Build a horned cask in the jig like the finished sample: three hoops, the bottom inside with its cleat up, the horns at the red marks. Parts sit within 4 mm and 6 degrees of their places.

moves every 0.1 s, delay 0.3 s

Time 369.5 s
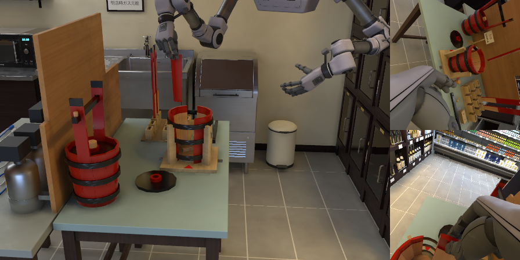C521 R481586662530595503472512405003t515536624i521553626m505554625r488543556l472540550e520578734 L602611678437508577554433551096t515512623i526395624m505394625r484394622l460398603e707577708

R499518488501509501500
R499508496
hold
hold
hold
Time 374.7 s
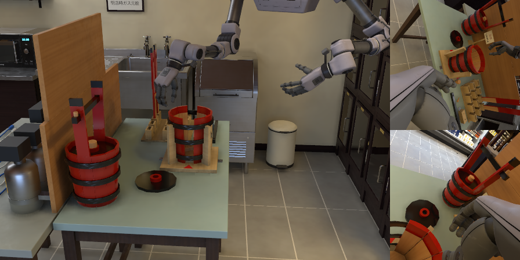C521 R472632662500600510434507426033t515523624i523571625m505570625r489540565l473538558e538587737 L602611678437508577554433551096t515512623i526395624m505394625r484394622l460398603e707576708

R486495543523503520500
R488493542523502520500
R490492540523501520500
R493492538524500519500
R495491535525500518500
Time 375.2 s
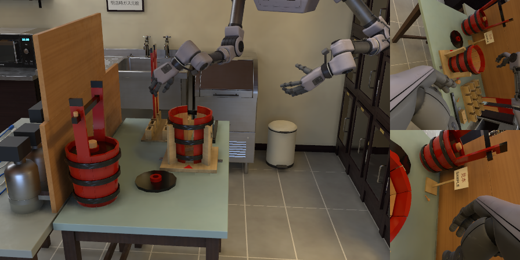C521 R461629686466582547426507434033t515523624i523571625m505570625r489540566l473538559e544591743 L602611678437508577554433551096t515512623i526395624m505394625r484394622l460398603e707576708

R497491531525499517500
R500491530526498517500
R502492528526497516500
R502493526526497516500
R504495523526496515500
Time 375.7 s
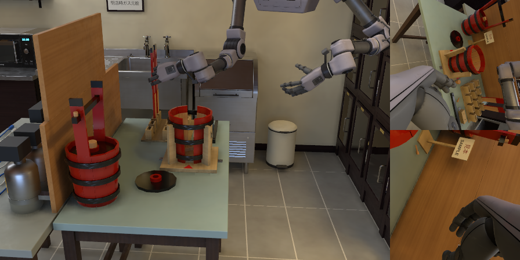C521 R457622707444538574423509437033t515523624i523571625m505570625r489540566l473538559e547595751 L602611678437508577554433551096t515512623i526395624m505394625r484394622l460398603e707576708

R507497520526495514500
R508500518526496513500
R509501519527496512500
R509503518527495511500
R510506517527495511500
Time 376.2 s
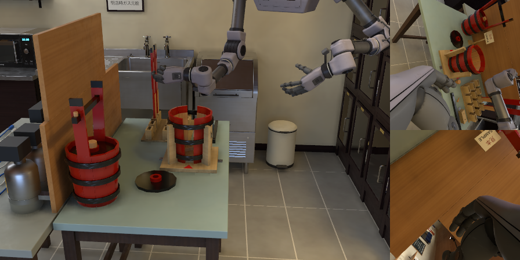C521 R459617719435483574424517437033t515523624i523571625m505570625r489540566l473538559e549599763 L602611678437509577554433551096t515512623i526395624m505394625r484394622l460398603e707576708

R511509517527495511500
R511511518527494511500
R512513520528494510500
R511515521528495510500
R511517523527495509500
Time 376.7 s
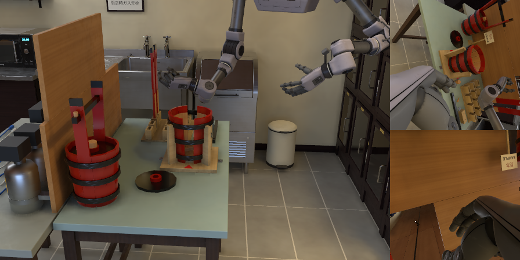C521 R465618728438437547425531442033t515523624i523571625m505570625r489540566l473538559e548601776 L602611678437509577554433551096t515512623i526395624m505394625r484394622l460398603e707576708

R510518526527495509500
R510520531528495509500
R508519532528495509500
R507518534527496508500
R506519538527496508500
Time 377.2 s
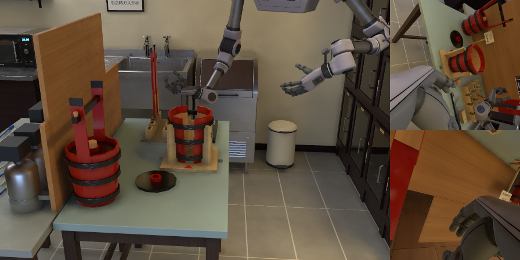C521 R471626739450413500423544454033t515523624i523571625m505570625r489540566l473538559e545600792 L602611678437509577554433551096t515512623i526395624m505394625r484394622l460398603e707576708

R504517543527496509500
R501514545527497509500
R498511547527498510500
R496509550527498510500
R492505551527498510500
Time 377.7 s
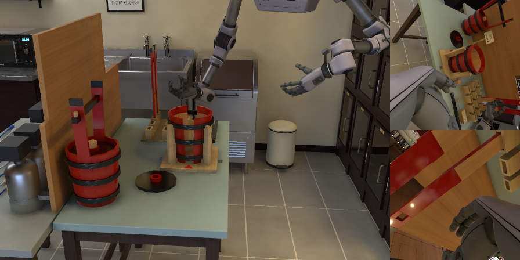C521 R475636758467419452418550473033t515523624i523571625m505570625r489540566l473538559e540595809 L602611678437509577554433551096t515512623i526395624m505394625r484394622l460398603e707576708

R489501551526498511500
R485496552527498513500
R481491550526499513500
R475485547525500514500
R470481541524500516500
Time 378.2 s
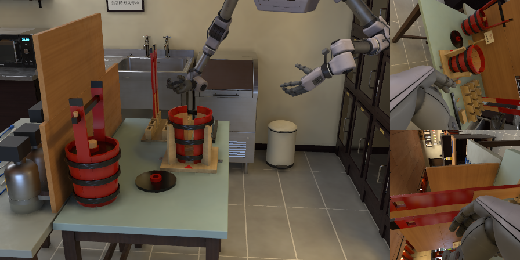C521 R471641785484449415409540493033t515523624i523571625m505570625r489540566l473538559e531585825 L602611678437508577554433551096t515512623i526395624m505394625r484394622l460398603e707576708

R465476529523500517500
R463475516521501517500
R470480497515501513500
R482489482507501507500
R492496484
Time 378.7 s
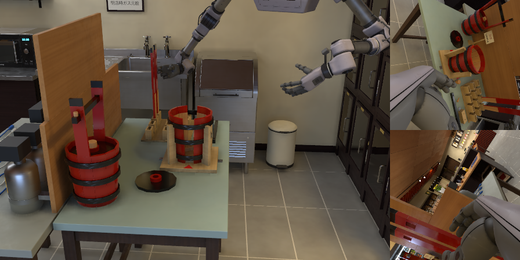C521 R455632805494490401401511505033t515523624i523571625m505570625r489540566l473538559e520570837 L602611678437509577554433551096t515512623i526395624m505394625r484394622l460398603e707576708

R498499494
R500500499
R500500500500500500500
R500500498i500498500m500499500
R499500487t500504500i500495500m500495500
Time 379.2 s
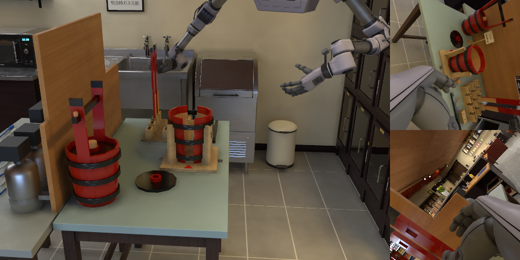C521 R448628800493500400400500507033t515523624i523571625m505570625r489540566l473538559e515564840 L602611678437508577554433551096t515512623i526395624m505394625r484394622l460398603e707576708

R498500476500501500500
R498500472i500495500m500495500
R499500475t500503500i500495500m500495500
R499500485i500495500m500495500
Rt500503500i500495500m500495500
R500500500t500503500i499495500m500495500
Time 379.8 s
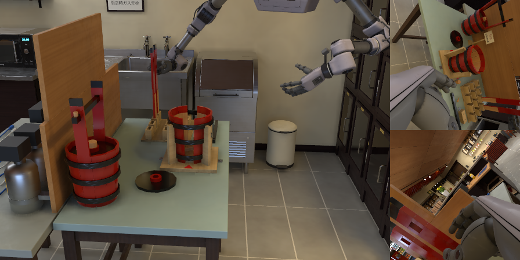C521 R448628792493500400400500507024t515526624i522566625m505565625r489540566l473538559e515563840 L602611678437508577554433551096t515512623i526395624m505394625r484394622l460398603e707576708

Rt500503500i499495500m500495500
Rt500503500i499494500m500495500
Rt500504501i499494500m500495500
Ri499494500m500495500
Rt500501500i500498500m500499500
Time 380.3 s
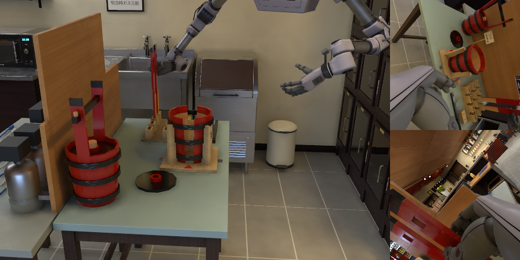C521 R447628788492500400400500508013t515530624i521558626m505558625r489540566l473538559e515564840 L602611678437508577554433551096t515512623i526395624m505394625r484394622l460398603e707576708

Rt501515494i499492496m500494496r500500499l500500499
Rt503530487i499486493m500487492r500500497l500500497
Rt505539480i498481490m500482489
Rt505537481r500500497
R500493500t506537481i498479490m500481489r500500497l500500498
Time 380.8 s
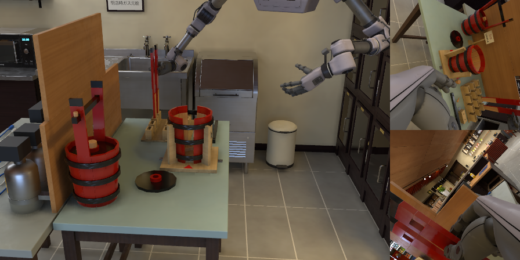C521 R447628788492500400400500508007t515532625i521553626m505554625r489540566l473538559e515564840 L602611678437508577554433551096t515512623i526395624m505394625r484394622l460398603e707576708

R500480500l500500498
R499470501r500500497l500500498
R499468501r500500497l500501498
R506468498497500500500
R515470494494502499500r500501497l500501498
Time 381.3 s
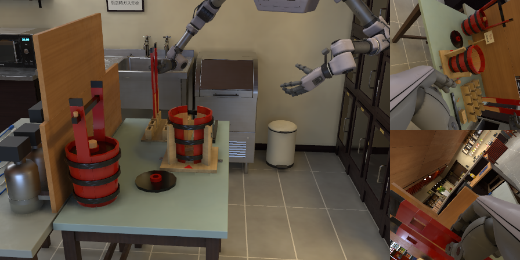C521 R447624788492500400400500508004t515535624i521553625m505553625r489540561l473538555e513559842 L602611678437509577554433551096t515512623i526395624m505394625r484394622l460398603e707576708

R524469488489505498500
R527467481484509500500
R525462476481513502500r500501499l500501499
R518457475482516504500
R510452477485519504500
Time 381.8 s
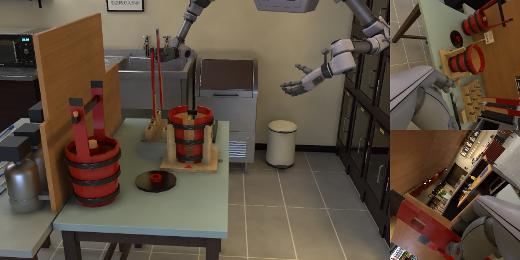C521 R453607785488492401401503511003t515534624i521553626m505553625r488541557l473539552e508542849 L602611678437508577554433551096t515512623i526395624m505394625r484394622l460398603e707576708

R503450480487522502500
R498452482491525499500
R496456484496527496500
R495462486502526491500
R495471487507522485500
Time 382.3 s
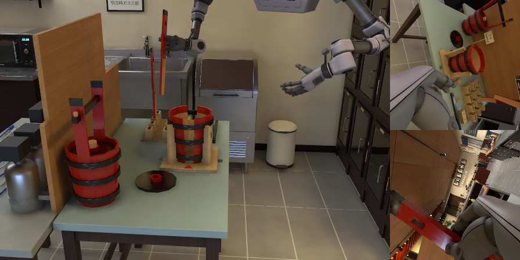C521 R460582774458465416410507542003t515534624i521553626m505553625r488542556l472540551e511541851 L602611678437508577554433551096t515512623i526395624m505394625r484394622l460398603e707576708

R497481488509516484500
R499492489509510486500
R500498492507505490500
R500500496503502495500
hold
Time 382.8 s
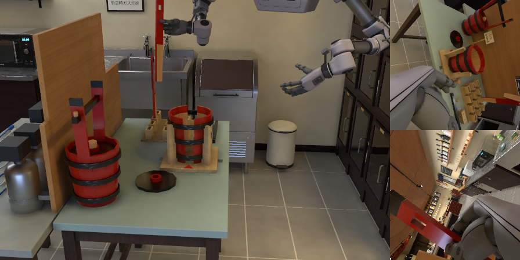C521 R457565767422483440438516577003t515534624i521553626m505553625r488542556l472540551e509545848 L602611678437508577554433551096t515512623i526395624m505394625r484394622l460398603e707576708

hold
hold
B501501499
B504505497
B508511494
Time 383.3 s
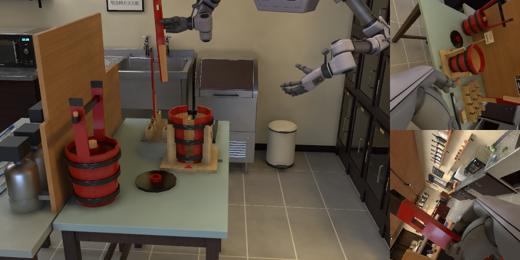C521 R457565765418495444444517581003t515534624i521553626m505553625r488542556l472540551e513552847 L602611678437508577554433551096t515512623i526395624m505394625r484394622l460398603e707576708

B513517491
B517522487
B521527484
B525532482
B528537479
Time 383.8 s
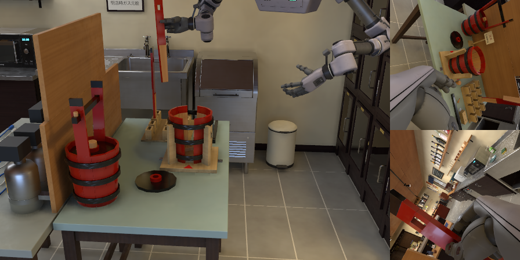C521 R458565762417495445445517582003t515534624i521553626m505553625r488542556l472540551e517552843 L602611673439508578555433550096t515512623i526395624m505394625r484394622l460398603e708576702

B530540477
B534544474
B536547473
B538550472
B541553470
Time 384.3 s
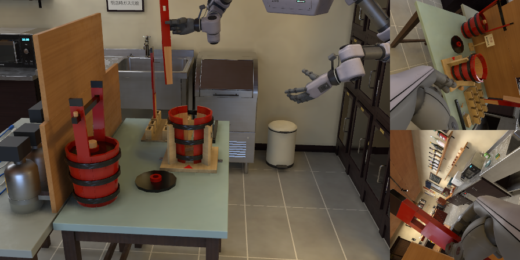C521 R466565751413495451451517585003t515534624i521553626m505553625r488542556l472540551e530551828 L603611651445508583558433546096t515512623i526395624m505394625r484394622l460398603e710577672

B543554468
B544556467
B544556468
B544556468
B543555468
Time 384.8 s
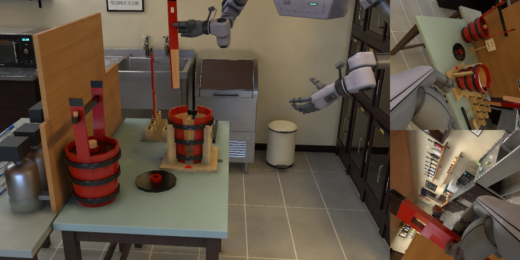C521 R477565733408495461461517590003t515534624i521553626m505553625r488542556l472540551e549551802 L601611618454508589563433539096t515512623i526395624m505394625r484394622l460398603e710577627

Ri498478489r500501500l500501499 B542555468
B541553470
B539550471
B538549472
B534544475
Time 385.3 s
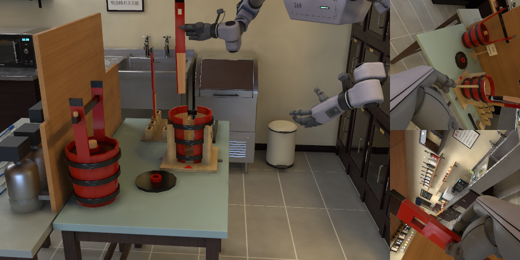C521 R486565712404495473472517595003t515534624i521553626m505553625r488542556l472540551e566551771 L595611582466508594568433531096t515512623i526395624m505394625r484394622l460398603e704577577

B532541476
B528537478
B525533481
B521528485
B518523487
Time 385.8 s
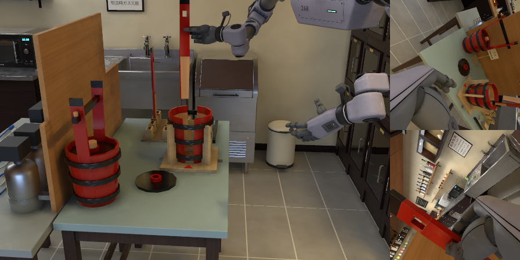C521 R491565693402494483482517597003t515534624i521553626m505553625r488543556l472541550e577552744 L586611553475508597570433524096t515512623i526395624m505394625r484394622l460398603e694577537

B514518489
B509513492
B505507496
hold
hold
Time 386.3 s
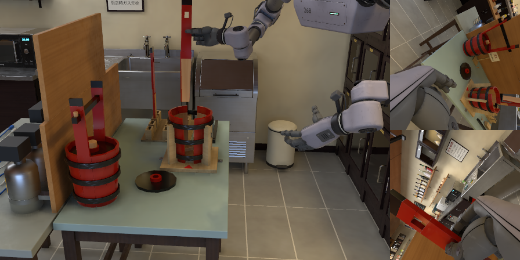C521 R493565682401494489488517598003t515534624i521553626m505553625r488543556l472541550e582552728 L580611537481509598572433520096t515512623i526395624m505394625r484394622l460398603e687577515

hold
hold
hold
R499500500
R498500500 B499501500
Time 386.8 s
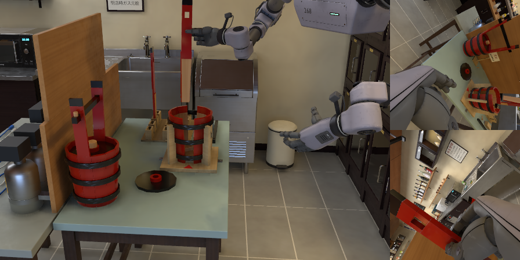C521 R493565681401494490489517598003t515534624i521553626m505553625r488543556l472541550e582552727 L579611536482508598572433519096t515512623i526395624m505394625r484394622l460398603e686576513

R496500500 B497502500
R495500501 B495503500
R493500501 B494503500
R491500501 B492504500
R490500501 B491505500
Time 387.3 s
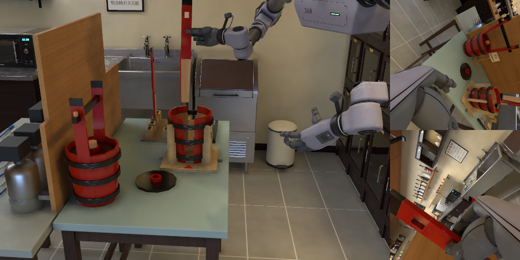C521 R493565681401494490489517598003t515534624i521553626m505553625r488543556l472541550e583552726 L580611536482508598572433519096t515512623i526395624m505394625r484394622l460398603e687576512

R489500501 B490506500
R486499501 B489507500
R486500501 B488508500
R486500501 B488508500
R485500501 B487508500
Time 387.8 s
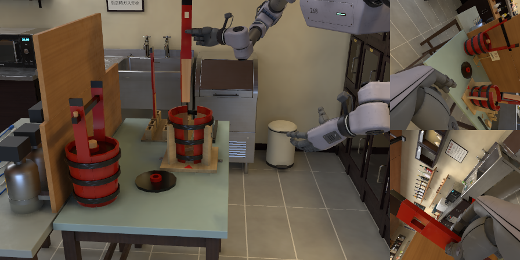C521 R493565682401494490489517598003t515534624i521553626m505553625r488543556l472541550e583551726 L585611535482508598572433519096t515512623i526395624m505394625r484394622l460398603e692576512

R484499501 B486508500
R485501502 B486508500
R484500502 B486508500
R484500501 B487508500
R485500501t507537481 B487508500
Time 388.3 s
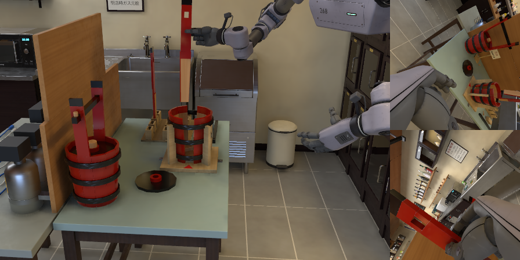C521 R493565682401494490489517598003t515534624i521553626m505553625r488543556l472541550e588554724 L593611535482508598572433519096t515512623i526395624m505394625r484394622l460398603e700576512

R486500501 B488508500
R487500501 B489507500
R488500501 B489506500
R489500501 B490505500
R491500501 B492505500
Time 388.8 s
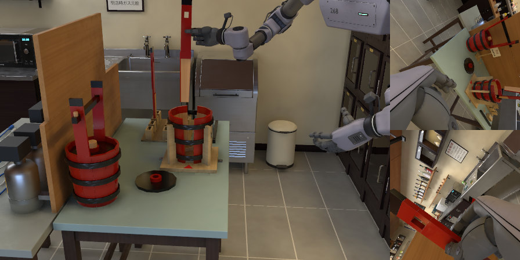C521 R493565682401494490489517598003t516534624i521553626m505553625r488543556l472541550e594559720 L602611534482508598572433519096t515512623i526395624m505394625r484394622l460398603e709576511

R492499500 B494504500
R494499501 B495503500
R496500501 B496502500
R498500500 B497502500
hold
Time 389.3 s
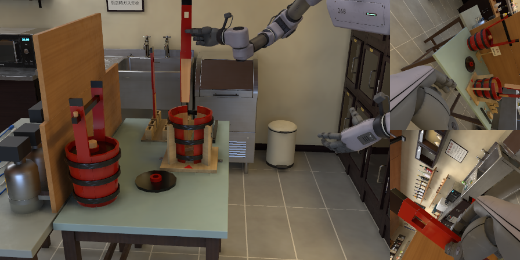C521 R493565682401494490489517598003t516534624i521553626m505553625r488543556l472541550e598563716 L607611534482509598572433519096t515512623i526395624m505394625r484394622l460398603e714576511

hold
hold
R503499507501503499500
R507500516502506498500
R510503524502508498500
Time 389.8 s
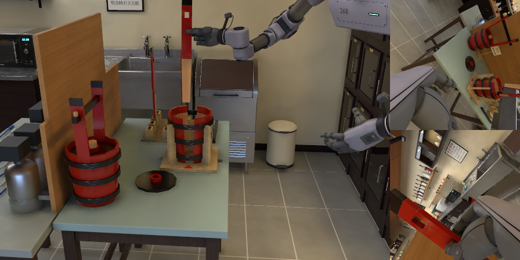C521 R493565682401494490489517598003t516534624i521553626m505552625r488543556l472541550e599564716 L609611534482508598572433519096t515512623i526395624m505394625r484394622l460398603e716576511

R511507527503510497500
R510509524503509497500
R507509517501507498500
R503505509501504499500
R501502503
